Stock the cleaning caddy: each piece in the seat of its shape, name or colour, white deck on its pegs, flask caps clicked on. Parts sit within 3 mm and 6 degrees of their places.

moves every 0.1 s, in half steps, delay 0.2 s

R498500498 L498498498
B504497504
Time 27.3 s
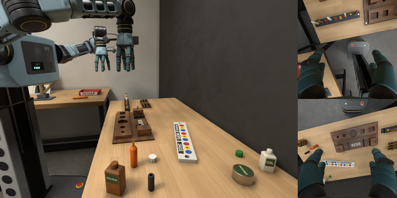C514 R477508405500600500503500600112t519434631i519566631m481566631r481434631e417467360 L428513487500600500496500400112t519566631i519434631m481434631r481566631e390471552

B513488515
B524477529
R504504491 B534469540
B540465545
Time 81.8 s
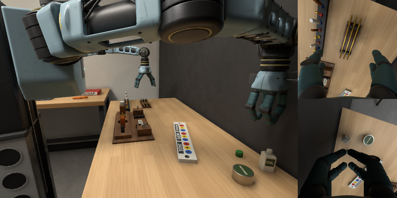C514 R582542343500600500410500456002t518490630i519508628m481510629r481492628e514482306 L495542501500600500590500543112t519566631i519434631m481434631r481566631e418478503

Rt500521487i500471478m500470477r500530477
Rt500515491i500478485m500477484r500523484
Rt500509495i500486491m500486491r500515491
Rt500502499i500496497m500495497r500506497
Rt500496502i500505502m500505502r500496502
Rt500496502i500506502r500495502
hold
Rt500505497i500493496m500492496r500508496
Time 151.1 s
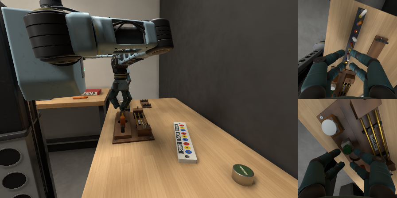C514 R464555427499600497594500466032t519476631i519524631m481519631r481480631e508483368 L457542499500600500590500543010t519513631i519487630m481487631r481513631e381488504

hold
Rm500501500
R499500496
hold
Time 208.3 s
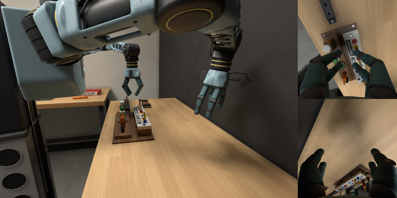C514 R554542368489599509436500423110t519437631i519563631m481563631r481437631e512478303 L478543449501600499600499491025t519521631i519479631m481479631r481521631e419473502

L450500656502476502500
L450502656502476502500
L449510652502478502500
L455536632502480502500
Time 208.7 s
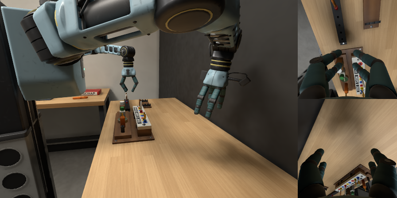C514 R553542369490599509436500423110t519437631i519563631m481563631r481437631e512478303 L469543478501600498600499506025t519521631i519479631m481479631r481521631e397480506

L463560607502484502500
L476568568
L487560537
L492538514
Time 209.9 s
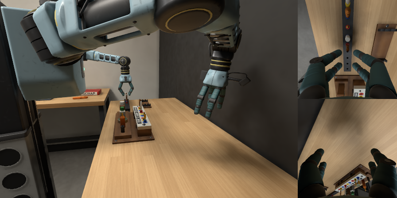C514 R553542369490599508436500423110t519437631i519563631m481563631r481437631e513478303 L461556499500600499599500516025t519521631i519479631m481479631r481521631e386487505

L498534498t500495500i500504500m500506500r500494500
L498526498t500495500i500504500m500506500r500494500
L498518498t500495500i500504500m500506500r500494500
Lt500495500i500504500m500506500r500494500
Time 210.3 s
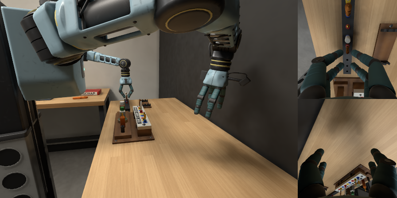C514 R553542369490599508436500423110t519437631i519563631m481563631r481437631e513478303 L461561499500600499598500517014t519515631i519484631m481486631r481514631e387488505

Lt500495500i500504500m500506500r500494500
Lt500495500i500504500m500506500r500494500
Lt500499500i500501500m500502500r500498500
Lt500497498i500505498m500505497r500495497
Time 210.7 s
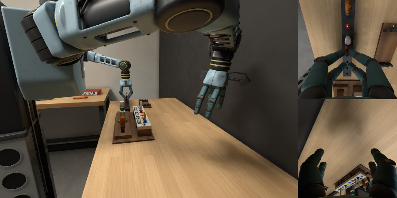C514 R553542369490599508436500423110t519437631i519563631m481563631r481437631e513478303 L461563499500600499598500517005t519509631i519488631m481493632r481507632e387488505

Lt500495497i500510495m500510494r500490494
Lt500492496i500513494m500513493r500487493
hold
L500496500
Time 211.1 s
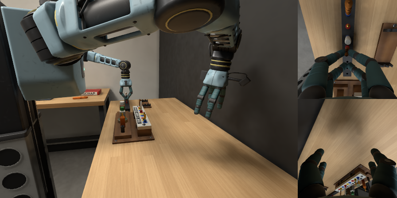C514 R553542369490599508436500423110t519437631i519563631m481563631r481437631e513478303 L461563499500600499598500517003t519508631i519489631m481494631r481506631e387488505

L500492500
L500484498
L497472496
L501456492
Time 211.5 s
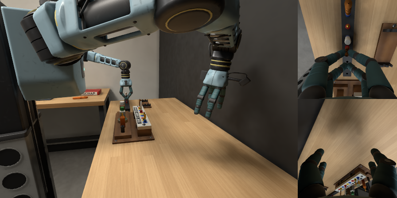C514 R553542369490599508436500423110t519437631i519563631m481563631r481437631e513478303 L462562499500600499598500517002t519508630i519489630m481494631r481506631e387488505

L507442482
L521438451
L537442416
L552454385e586460504
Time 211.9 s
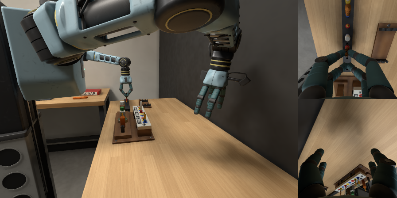C514 R553542369490599508436500423110t519437631i519563631m481563631r481437631e513478303 L462555497500600499598500517002t519508630i519489630m481494631r481506631e387487505

L559464369
L560472363
L562474360
L560476361
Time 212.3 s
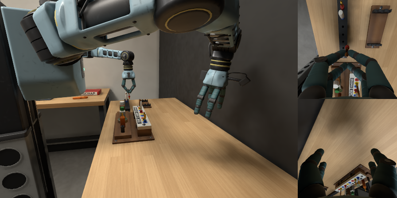C514 R554542369490599508436500423110t519437631i519563631m481563631r481437631e513478304 L471547479500600500598500517002t519508630i519489630m481494631r481506631e403480506

L560478361
L557492369e623474451
L550512385e609484449
L534528420
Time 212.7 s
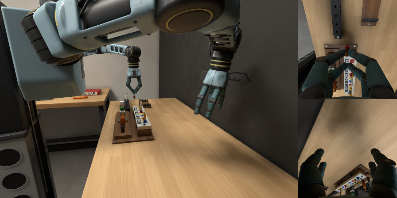C514 R554542369490599508436500423110t519437631i519563631m481563631r481437631e512478303 L482543456500600500598500517002t519508630i519489630m481494631r481506631e424475500

L518536454
L505528483
hold
L498504500
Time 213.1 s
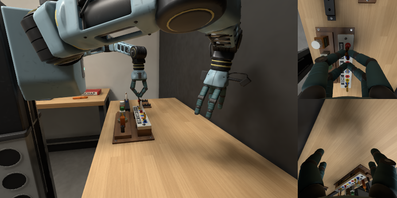C514 R554542368490599509436500423110t519437631i519563631m481563631r481437631e512478303 L488548443499600500598501517002t519508630i519489630m481494631r481506631e435475495

hold
hold
hold
L498504500
L500508500
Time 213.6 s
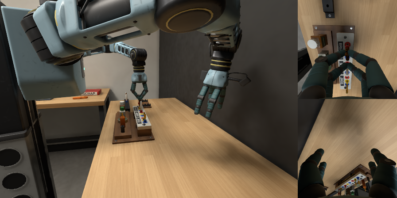C514 R554542368490599509436500423110t519437631i519563631m481563631r481437631e512478303 L488549443500600499598500517002t519508630i519489630m481494631r481506631e435475495

L500512500
L498512500
L498510500
L498508500
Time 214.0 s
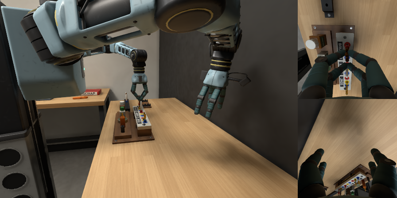C514 R554542368490599509436500423110t519437631i519563631m481563631r481437631e512478303 L488551443500600499598500517002t519508630i519489630m481494631r481506631e435476495

hold
hold
hold
L498508500t500495498i500509496m500509496r500491496
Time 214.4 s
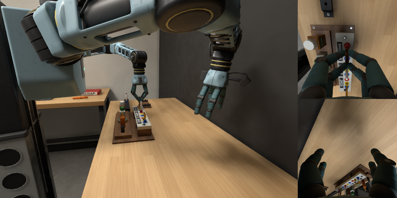C514 R554542368490599509436500423110t519437631i519563631m481563631r481437631e512478303 L489552443500600499598500517002t519508630i519489630m481494631r481506631e436476495

L496516501t500498500i500503499m500503499r500497499
L496516501t500501500i500499500m500499500r500501500
Lt500503500i500497500m500497500r500503500
L498490500t500505500i500495500m500495500r500505500
L496470503t500516500i500485500m500485500r500515500
